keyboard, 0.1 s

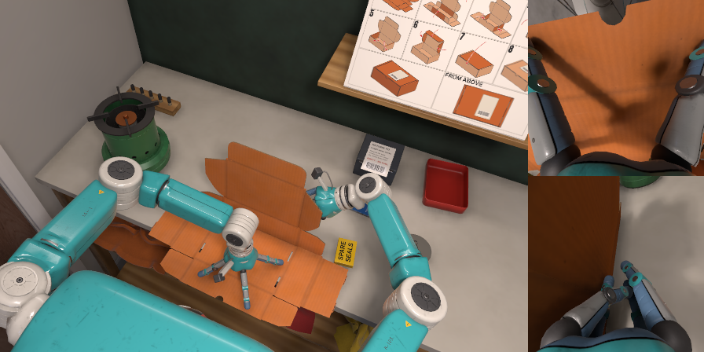R 93 973 631, -81 57 14, 57 72 39, 0, tips 0 22 110, 18 0 131, 0 26 130, -13 0 130. L -47 1095 510, -2 100 -4, -98 -3 -18, 126, tips 0 105 99, 104 0 100, 0 -105 98, -106 0 98. Base. Camera 1945, 1 80 60, 100 -1 0

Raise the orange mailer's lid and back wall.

R> a5 r1 s8 k3 q1 l1 L> ring 1 0 0
